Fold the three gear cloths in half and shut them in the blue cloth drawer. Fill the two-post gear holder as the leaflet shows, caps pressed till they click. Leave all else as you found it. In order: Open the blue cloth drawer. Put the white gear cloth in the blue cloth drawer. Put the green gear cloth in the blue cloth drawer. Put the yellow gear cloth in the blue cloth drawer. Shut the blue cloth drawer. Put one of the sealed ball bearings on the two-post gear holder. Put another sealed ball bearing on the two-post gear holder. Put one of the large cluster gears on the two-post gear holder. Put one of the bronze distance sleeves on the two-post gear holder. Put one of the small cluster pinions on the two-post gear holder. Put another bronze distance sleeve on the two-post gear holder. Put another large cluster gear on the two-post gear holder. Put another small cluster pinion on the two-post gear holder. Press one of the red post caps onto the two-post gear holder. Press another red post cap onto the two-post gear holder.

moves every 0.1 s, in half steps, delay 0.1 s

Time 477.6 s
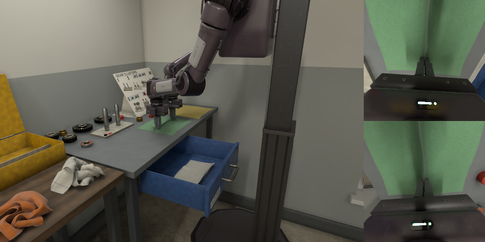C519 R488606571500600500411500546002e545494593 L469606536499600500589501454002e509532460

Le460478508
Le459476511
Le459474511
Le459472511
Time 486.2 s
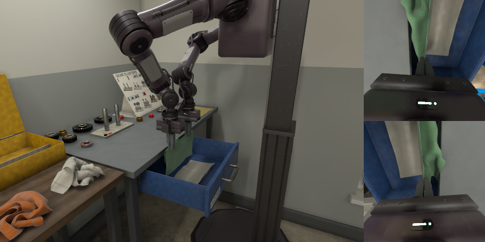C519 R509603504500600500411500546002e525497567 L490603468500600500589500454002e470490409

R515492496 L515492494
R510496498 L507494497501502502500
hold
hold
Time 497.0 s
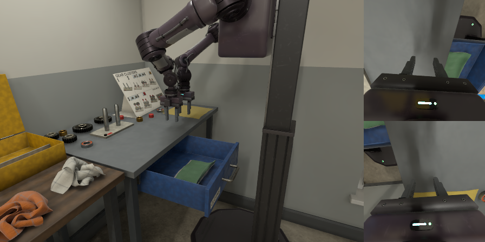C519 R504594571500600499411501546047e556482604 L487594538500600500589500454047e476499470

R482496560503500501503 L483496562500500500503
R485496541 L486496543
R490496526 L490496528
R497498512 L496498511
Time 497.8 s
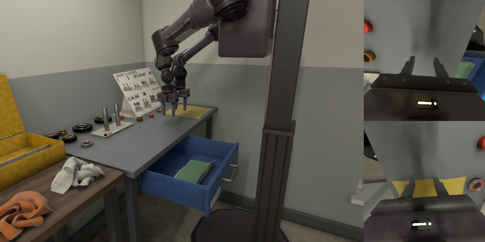C519 R499594587500600500411500546050e557481605 L483594555500600500589500454050e487496487

hold
R499498494 L501498493
hold
hold
hold
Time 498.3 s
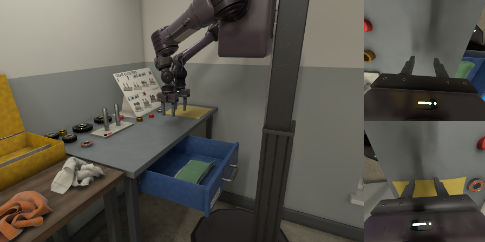C519 R499594586500600500411500546050e557481605 L483594554500600500589500454050e486496486

hold
hold
Re508518499
Re518540497 L500498496
Re522544495
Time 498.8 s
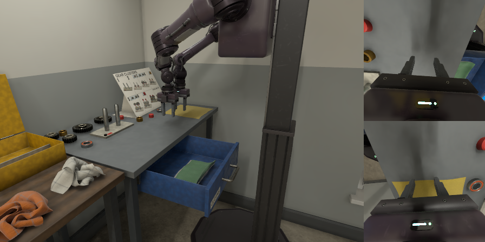C519 R499594586500600500411500546050e558482605 L483594554500600500589500454050e486496486

Re519540494
R501498497e518540492
Re517542488
Re516540487
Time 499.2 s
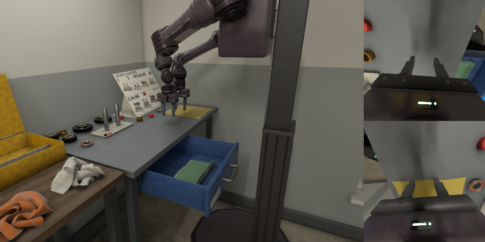C519 R499594586500600500411500546050e563491604 L483594554500600500589500454050e486496486

Re513540486
Re513540484
Re512540482
Re511540480
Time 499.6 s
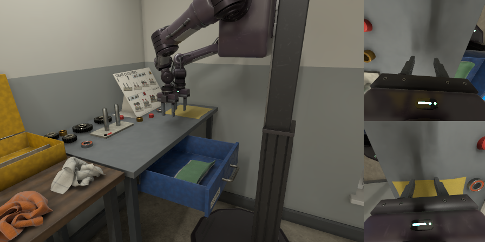C519 R499594586500600500411500546050e567500601 L483594554500600500589500454050e486496486

Re509540476
Re509538475
Re506538473
Re504540470
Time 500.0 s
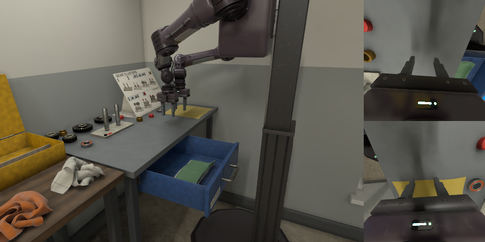C519 R499594586500600500411500546050e570508597 L483594554500600500589500454050e486496486

Re503534472
hold
hold
hold
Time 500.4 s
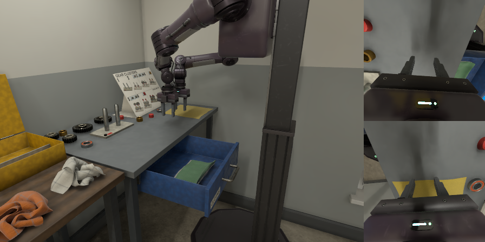C519 R499594586500600500411500546050e572515592 L483594554500600500589500454050e486496486

hold
R492494497501500502500
R480490493501496506500e493510488
R465484489502494510500e490518478
R455478487504492514500e486522473
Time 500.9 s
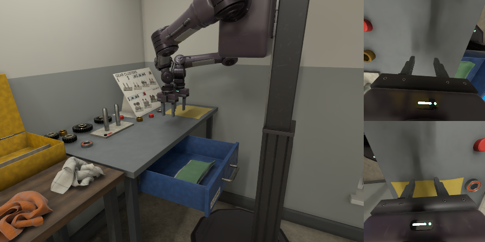C519 R497593586498600500411498545050e571516591 L483594554500600500589500454050e486496486

R445472489504490515500e487526469
R444468491505492517500e485530461
R448466496507494517500e487532454
R456466504508496514500e487534449
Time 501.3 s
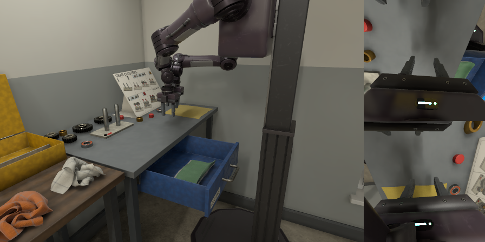C519 R485588584486599502409486539050e569521584 L483594554500600500589500454050e486496486

R471470513507498512500e489534444
R487478521505502507500e492532440
R508490523504504500500e493530438
R527502523502506495500e497528438
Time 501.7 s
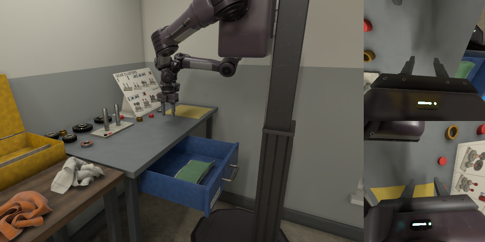C519 R478582587478597507410477537050e567529572 L483594554500600500589500454050e486496486

R545514524501508491500e500524439
R558522519499508487500e504518444
R568528510496506485500e502514449
R570528505493506483500e501510456
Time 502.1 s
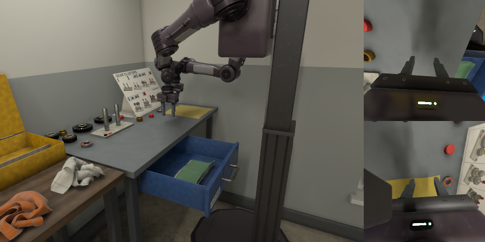C519 R487585593485599507411484542050e568535557 L483594554500600500589500454050e486496486

R565528500493506483500e502508464
R556524493494504485500e503504472
R543518493495502489500e502504484
R526510495498500494500
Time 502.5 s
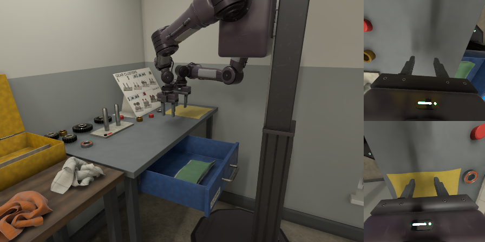C519 R501592593497600501411497546050e568537547 L483594554500600500589500454050e487496486

R512502497499500498500
R503498497
hold
hold
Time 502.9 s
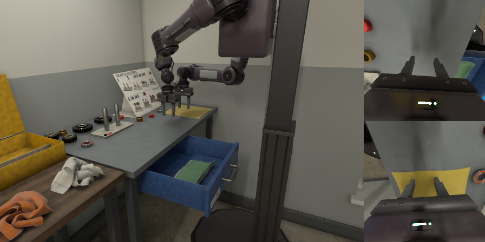C519 R504593593500600500411500546050e569537545 L483594554500600500589500454050e486496486

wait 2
R498498496
R494498496499500498500e502500506
R492498497e505500502
R493498494501500497500e507502501
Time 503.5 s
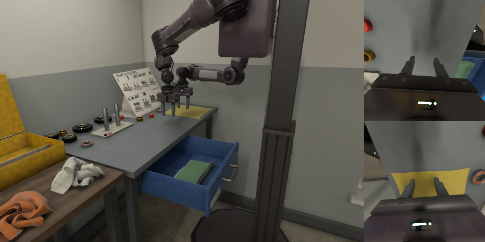C519 R503593593501600499411501546050e569537545 L483594554500600500589500454050e486496486

R491496493e510502502
R488496492e512502502
R489498490e511502500
R491500489500500500500e513502499
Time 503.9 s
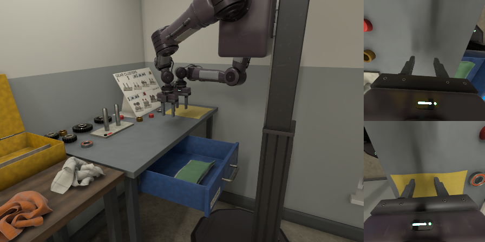C519 R501593591502600500411502546050e571538545 L483594554500600500589500454050e486496486

R491500489e513502499
R493498488e513502499
R494498487e513502499
R496498486501502502500e511502500
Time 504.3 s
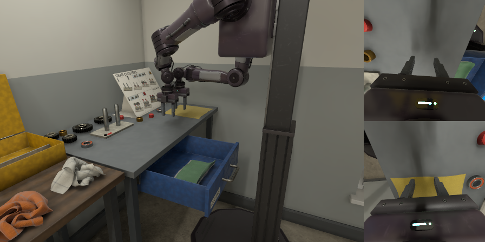C519 R499593589502600499411502546050e575539543 L483594554500600500589500454050e487496486

R501500487
R502500488501500502500
R502498488
R501498491501500502500
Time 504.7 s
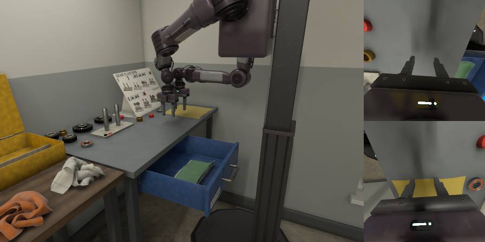C519 R499594587501600500411501546050e577539542 L483594554500600500589500454050e487496486

R501498493
hold
hold
hold
B500499500
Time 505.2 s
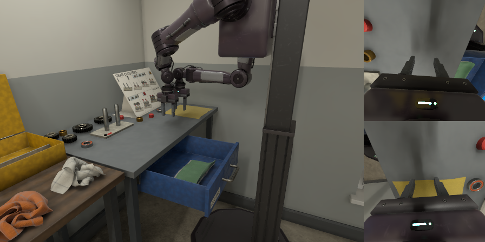C519 R499593586500600500411500546050e578539542 L483594554500600500589500454050e487496486

B501492500
B502481500
B502469500
B503460500
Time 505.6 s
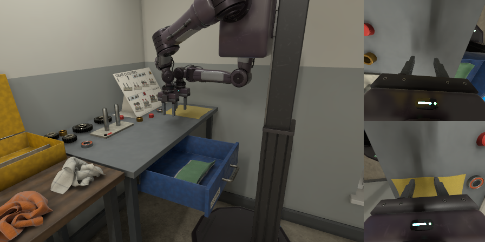C519 R500593590500600501411500546050e579539545 L484593558501600501589500454050e488496490

B503453500
B504448499
B504446500
B504447500
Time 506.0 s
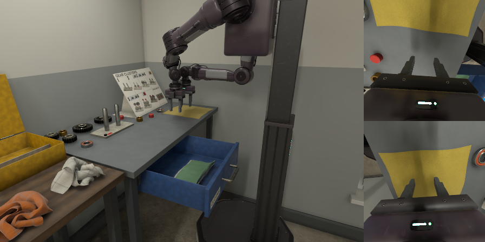C519 R509593611500600500411500546050e587539564 L493594579500600500589500454050e496496508

B504449500
R500498496 B504455500
B503462500
B502472499
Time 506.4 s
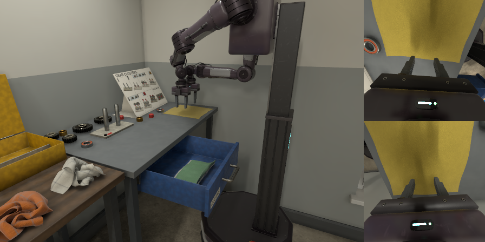C519 R518594631500600500411500546050e596539584 L502594600500600500589500454050e504496529

B501482500
hold
hold
hold
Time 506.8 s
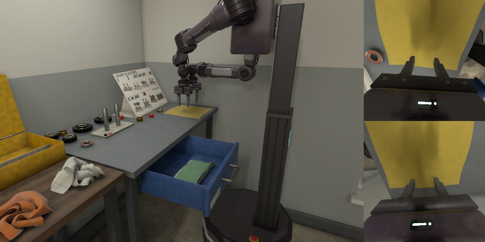C519 R520594637500600500411500546050e599539593 L504594605500600500589500454050e507496536

hold
hold
hold
hold
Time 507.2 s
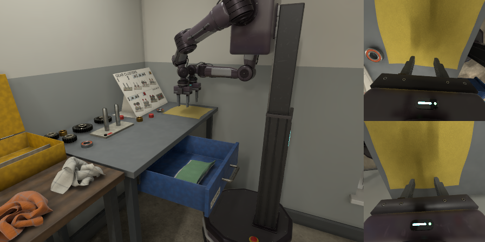C519 R520594637500600500411500546050e599539592 L504594605500600500589500454050e508496537

hold
hold
R501500497 L500498496
R502508499e495510504 L501508497e504510505
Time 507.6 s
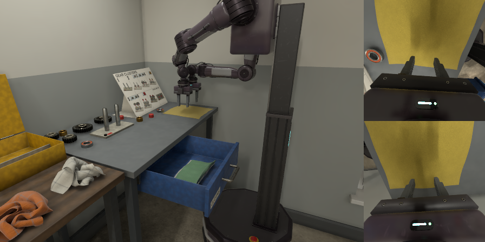C519 R520594637500600500411500546050e599539592 L504594605500600500589500454050e508496537

R502524499e494526502 L504524498e504526505
R501538497e494538502 L504538498e504540505
R499540498e495542504 L501540497e503542503
R499534498e494538502 L498534496e501538502
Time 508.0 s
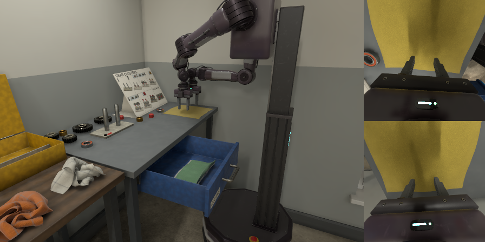C519 R520600637500600500411500546050e599544592 L504600605500600500589500454050e508501537

R501518497e494524502 L500520496e501524502
hold
hold
hold
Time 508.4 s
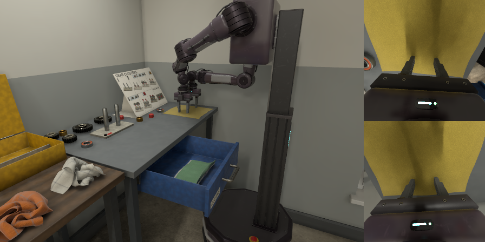C519 R520604637500600500411500546050e599550592 L504604605500600500589500454050e508506537

hold
hold
R502504499 L501502497
R504508498 L501506497
hold
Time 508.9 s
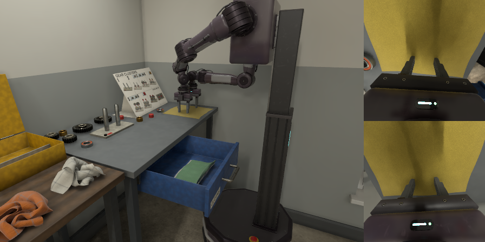C519 R520604637500600500411500546050e599550592 L504604605500600500589500454050e508506537

R503500497
hold
hold
hold
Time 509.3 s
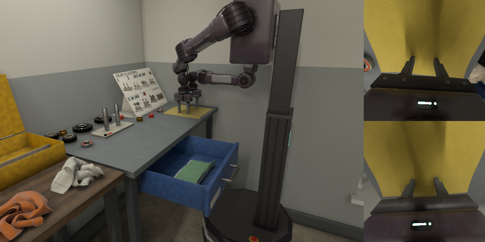C519 R521605637500600500411500546050e600550592 L504605605500600500589500454050e509507537

hold
L501498497
hold
L502498499
hold
L501498497
hold
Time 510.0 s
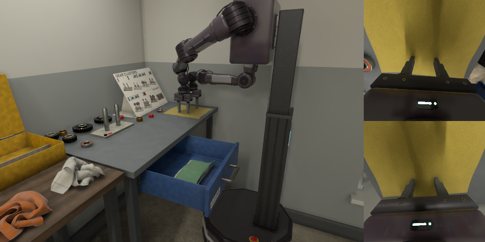C519 R521605637500600500411500546050e599550592 L504605605500600500589500454050e509507538

hold
R501500497 L500500496
R501502497 L500502496
R501502497
L503500497
R501502497 L501500497
